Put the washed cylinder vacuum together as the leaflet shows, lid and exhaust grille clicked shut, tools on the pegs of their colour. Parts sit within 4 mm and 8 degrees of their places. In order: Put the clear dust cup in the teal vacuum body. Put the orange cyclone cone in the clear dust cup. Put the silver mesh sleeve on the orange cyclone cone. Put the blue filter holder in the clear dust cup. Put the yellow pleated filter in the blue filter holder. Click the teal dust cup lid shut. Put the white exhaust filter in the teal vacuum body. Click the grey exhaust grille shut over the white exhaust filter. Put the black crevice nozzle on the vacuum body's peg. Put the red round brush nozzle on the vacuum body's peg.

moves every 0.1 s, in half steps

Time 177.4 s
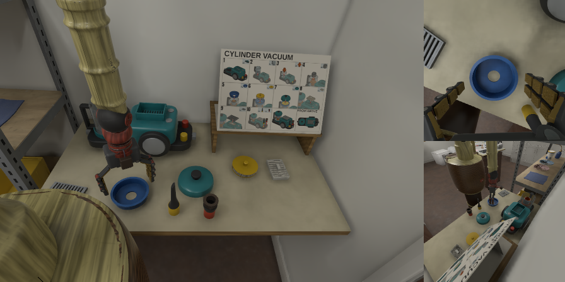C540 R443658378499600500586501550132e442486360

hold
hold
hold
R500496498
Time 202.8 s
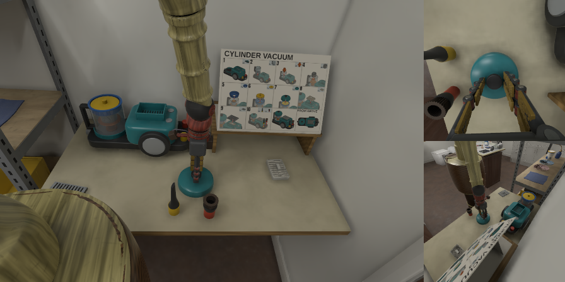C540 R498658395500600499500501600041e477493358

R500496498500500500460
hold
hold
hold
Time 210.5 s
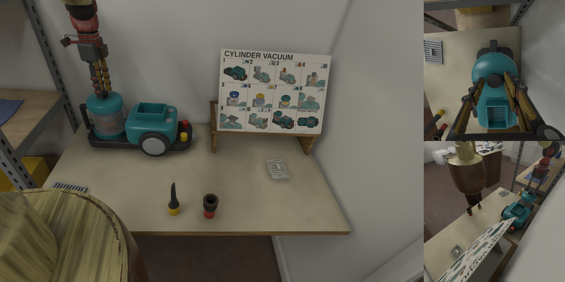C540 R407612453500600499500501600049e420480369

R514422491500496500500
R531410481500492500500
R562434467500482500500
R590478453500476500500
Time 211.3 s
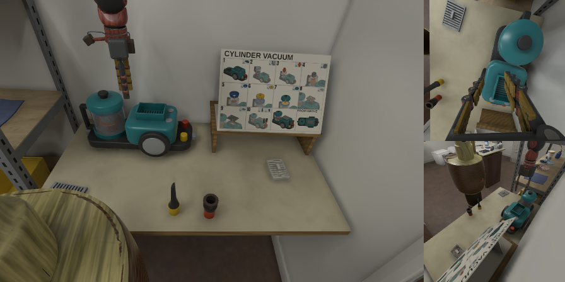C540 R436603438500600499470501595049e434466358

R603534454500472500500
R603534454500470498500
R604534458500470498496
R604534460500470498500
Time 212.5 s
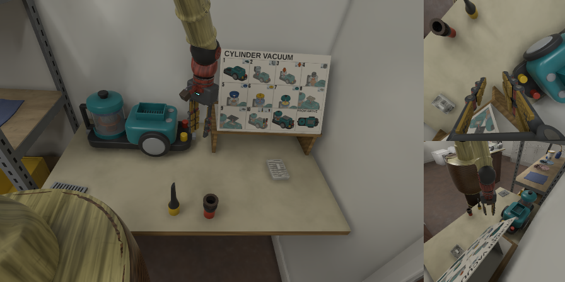C540 R503627418499600499419500558040e470477357

R607534482502472498500
R607534484502470498500
R607534486502470498500
R608534488502470498497
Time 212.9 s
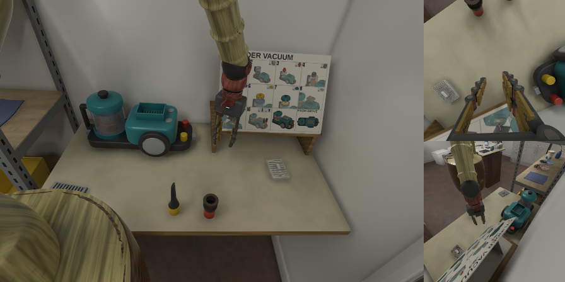C540 R525635415499600500408500540040e484487356

R609532492502470498500
R609534494502472498496
R609534494502472498500
R607534496502470498500
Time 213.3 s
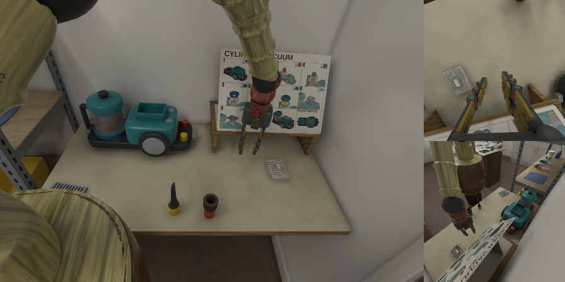C540 R548643413499600500402500520036e497499356

R608532498502470498500
R606532500502472498500
R600530502502474498500
R590526502502476498500
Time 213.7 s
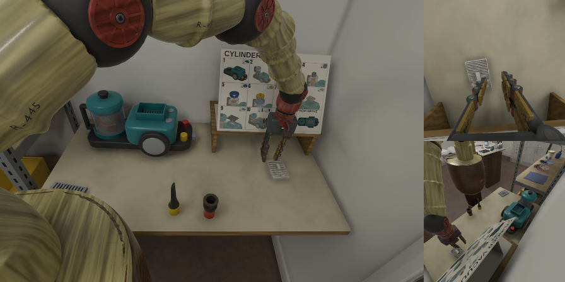C540 R570650413499600500400499500036e509516355

R570520502502482498500
R549512500502488498500
R525504501502492498500
R513500501
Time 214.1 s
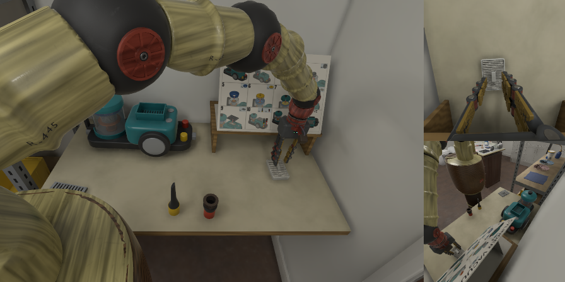C540 R580653414500600500400500491036e514527354

R504496499502498498500
hold
R500496498
hold
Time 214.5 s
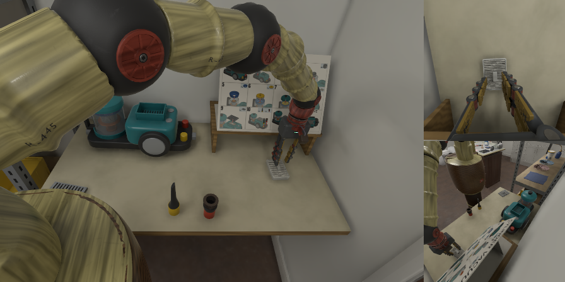C540 R581653414500600500400500491036e514528354

R498500498
R498510498
R495524497500500500465
R495532497
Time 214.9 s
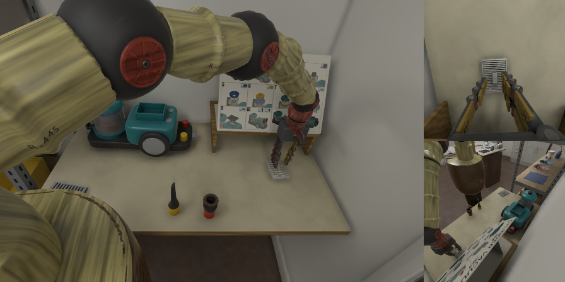C540 R580657414500600500400500491036e514531354

R497530496
R497522496
R497510496
hold
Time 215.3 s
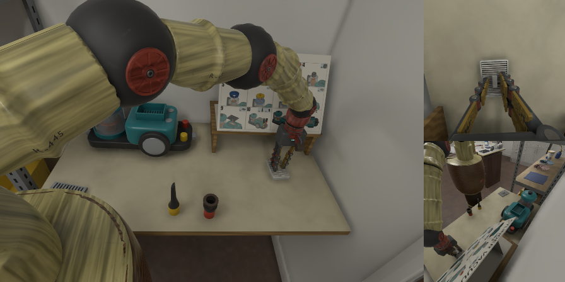C540 R580662414500600500400500491023e514535354

hold
R500496498
hold
hold
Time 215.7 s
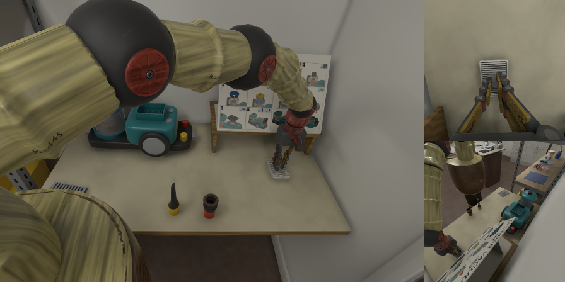C540 R581662414500600500400500491011e514536354

R497496496
hold
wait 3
R493496495
hold
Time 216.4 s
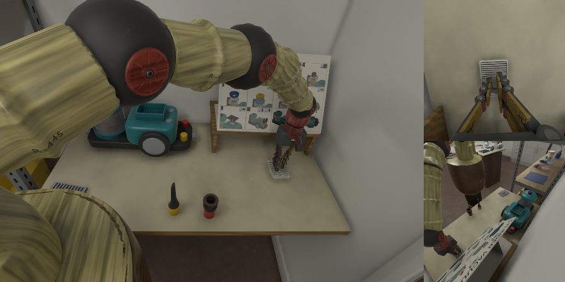C540 R580662414500600500400500491011e514535354

hold
hold
R498492498
R495474497
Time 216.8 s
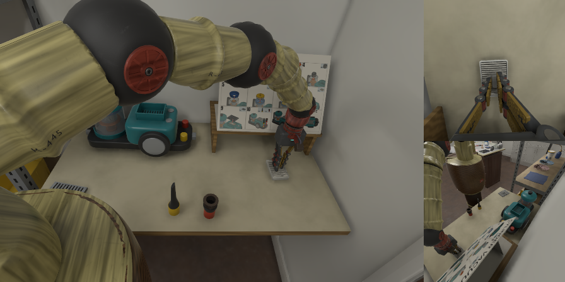C540 R580662414500600500400500491011e514535354

R491450496
R472422492500494498500
R448410484500486500500
R420418478498478500500
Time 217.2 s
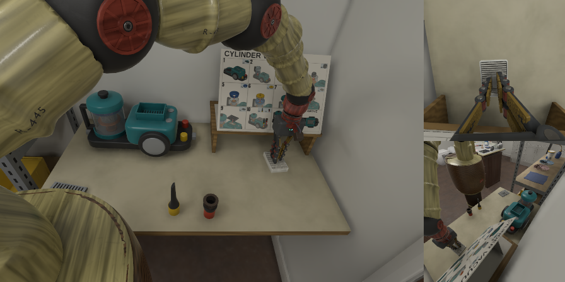C540 R575649412502600501401502486011e511517353

R401438474498472502500
R390456474498470502500
R387462477498468502500
R386464481498466502500
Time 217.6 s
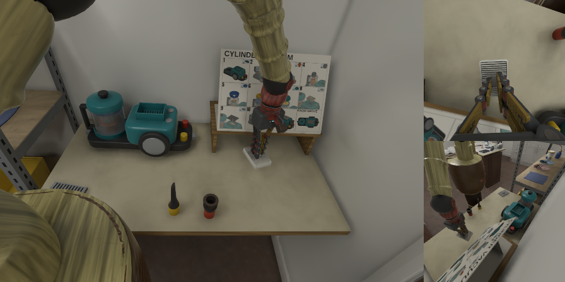C540 R553639408502600501406502466011e500497352

R385462487498466502500
R386462491498466502500
R385460497498466502500
R385462506498466502500
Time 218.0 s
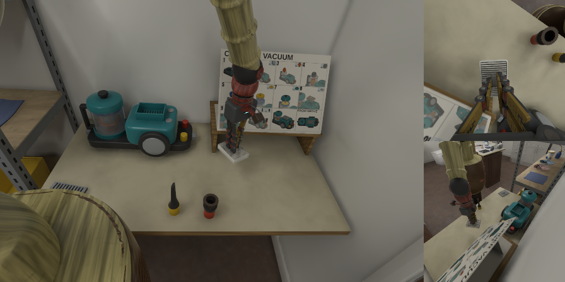C540 R527631407501600501418501442011e487483351

R386460513498464502500
R388460519500464502500
R389460527500464502500
R390462533500464502500
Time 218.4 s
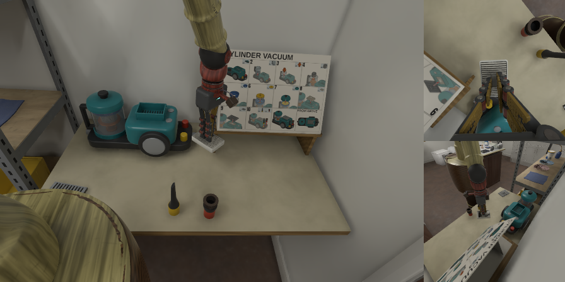C540 R504624412501600501435501424011e474474352

R394460540498464502500
R398460548500464502500
R399460554500464502500
R402462559500464502500
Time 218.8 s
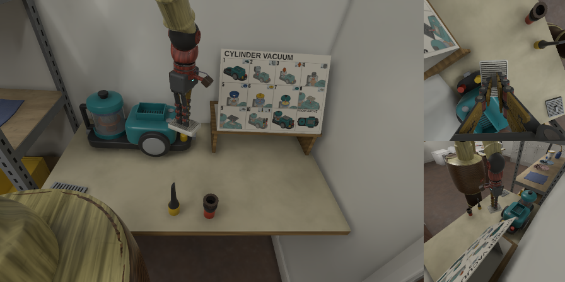C540 R486617420501600501454501411011e461470354

R405462565500466502500
R411462572500468502500
R414464575500468502500
R416466579500468502500
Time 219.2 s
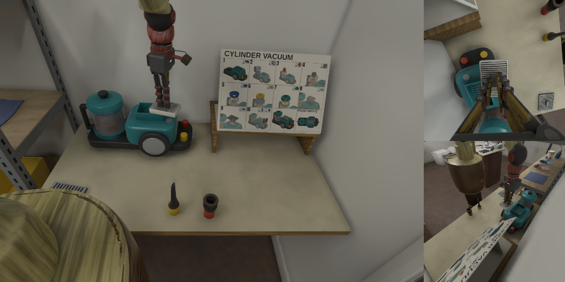C540 R466609437500600500479500402011e451470359

R420474578500468500500
R427492572502470500500
R437516562502476502500
R459534539502484502500
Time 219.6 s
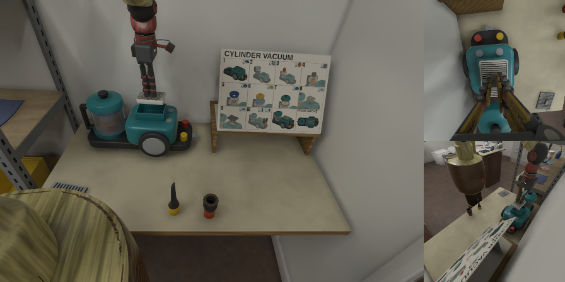C540 R453609451501600500497500400011e443477367

R481536518
R496526503
R500512498
hold
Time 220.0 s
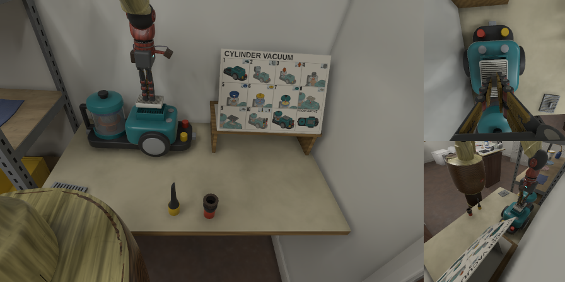C540 R450615454500600501500501400011e442481370

R499500496
R500498498
hold
hold
hold
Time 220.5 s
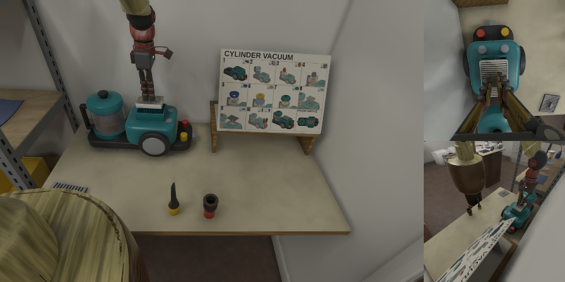C540 R450616454500600501500501400011e442481370

R502496498
hold
hold
hold
R501504496500498500500
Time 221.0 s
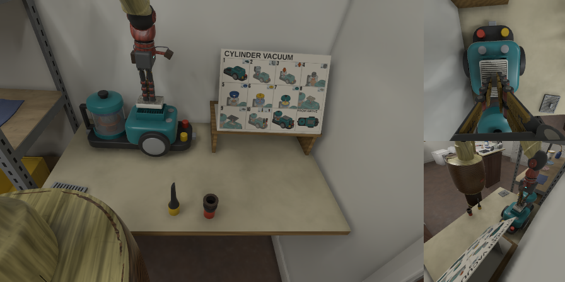C540 R451616454500600501500501400011e442481370

R501512496
R501518496500498500500
R500516498
R500516498
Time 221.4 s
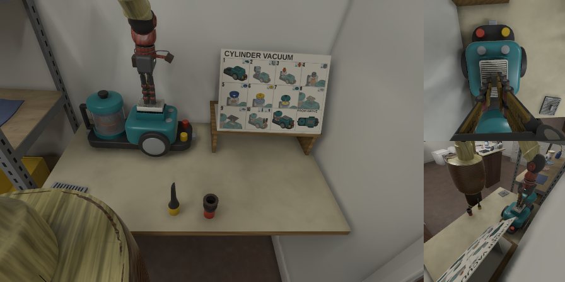C540 R451619453500600500501500400011e443484371

R499518496
R499520496
R499524496
R500524498
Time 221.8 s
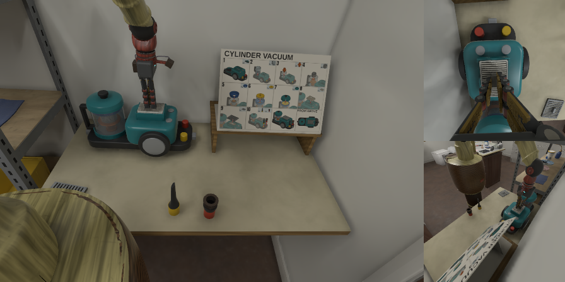C540 R451624453500600500501500400011e443487373

R499522496
R499514496
R499508496
hold
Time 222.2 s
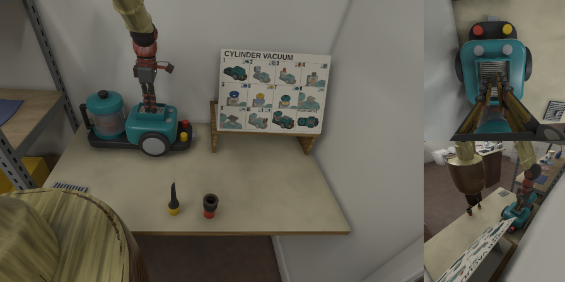C540 R451628453500600500501500400011e443489374

hold
hold
hold
R498498498
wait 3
R500498498500500500513
hold
hold
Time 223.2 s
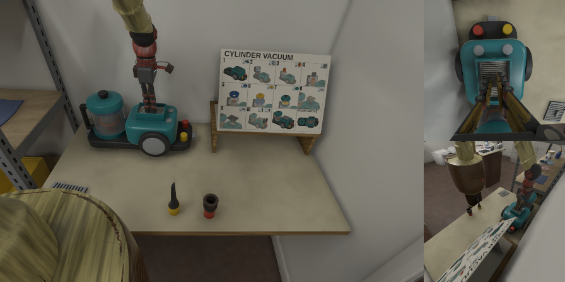C540 R451628453500600500501500400011e443490374

hold
hold
hold
hold
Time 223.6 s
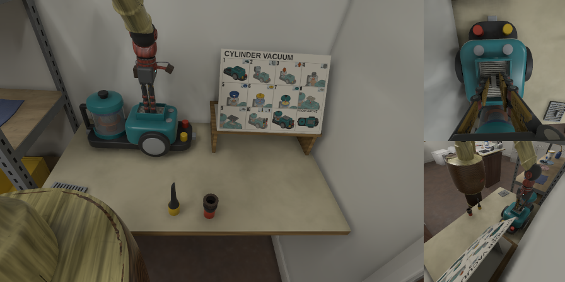C540 R451629453500600500501500400024e443490374

hold
R500486498
R500468498
R492444491
R483422477
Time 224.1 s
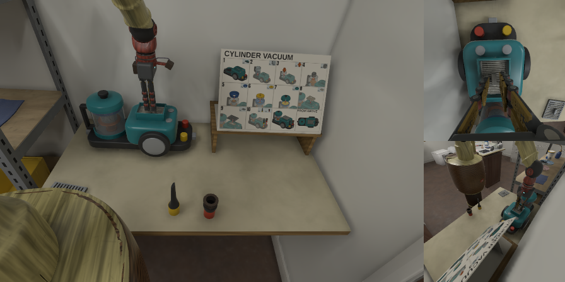C540 R451623453500600500501500400024e442486372

R464426454500502500503
R447456431500504500500
R436498417500506500500
R434524418498506500500
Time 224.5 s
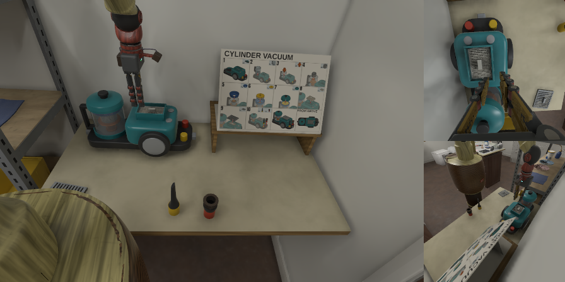C540 R441615441500600501499501400027e437473363

R434538420498506500500
R437544421498506500500
R441544420500506500500
R441544420500506500500
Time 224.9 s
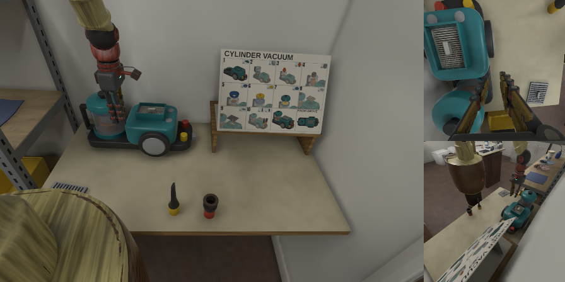C540 R427624425501600501494501400027e430472359

R440544418500504502504
R440546418498504502500
R441546422498506502500
R441548422500506500500
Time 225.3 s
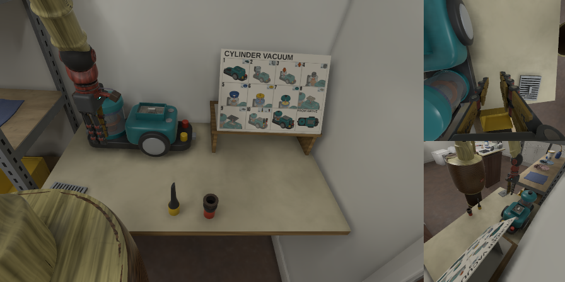C540 R414634409500600501491501400029e422473357

R441548422500506500504
R441546420
R441544422500504502500
R441546420500506502500
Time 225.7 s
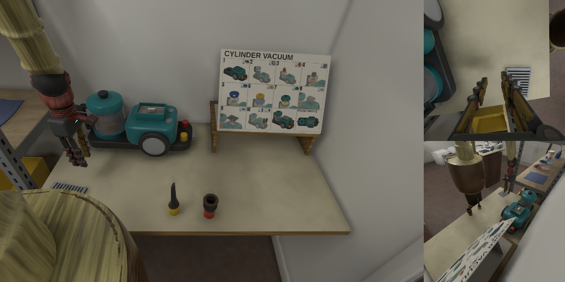C540 R403643395501600501488501401033e411478355

R444542426498506502500
R451538433498504502500
R462532445500504500500
R471522459
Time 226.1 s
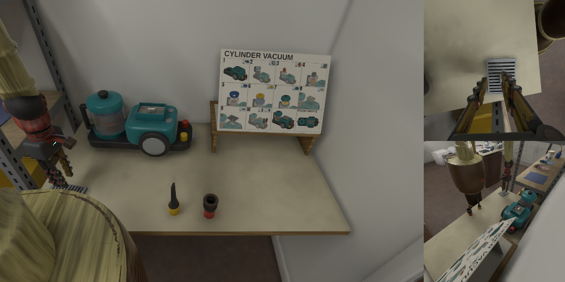C540 R391652381501600501484501401033e401483353

R480512473500502502500
R491506486
R498502492
hold
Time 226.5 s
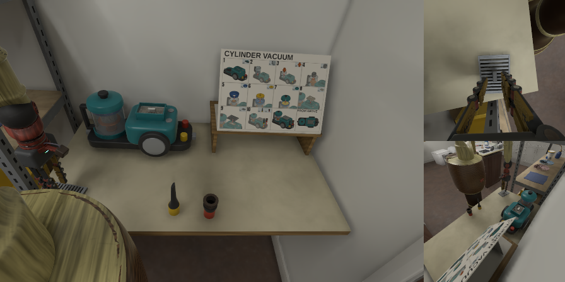C540 R387656376500600501482501402033e398485352

hold
hold
hold
hold
R504496499
